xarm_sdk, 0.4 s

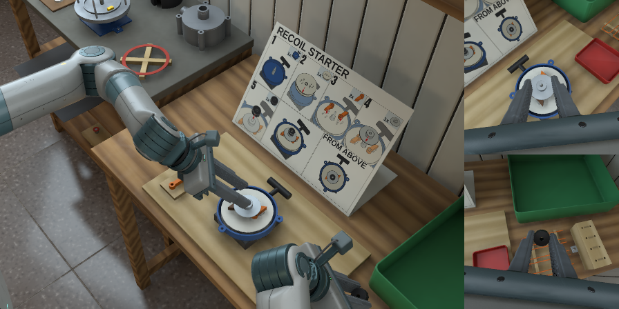R 676 -343 184, 63 -11 -77, -17 -99 0, 29. L 633 -12 131, 59 -26 -77, -41 -91 0, 38. Base. Camera 265 -604 1089, 32 56 -76, 87 -50 0
right.set_servo_cartesian([676.4, -343.3, 184.0, -179.8, -39.6, -10.1])
right.set_gripper_position(192)
left.set_servo_cartesian([633.3, -11.6, 130.9, -179.9, -39.8, -24.2])
left.set_gripper_position(252)
base.move(0.0, 0.0, 0.0)

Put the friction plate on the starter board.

right.set_gripper_position(140)
left.set_servo_cartesian([643.6, -13.1, 102.8, -179.9, -40.0, -24.0])
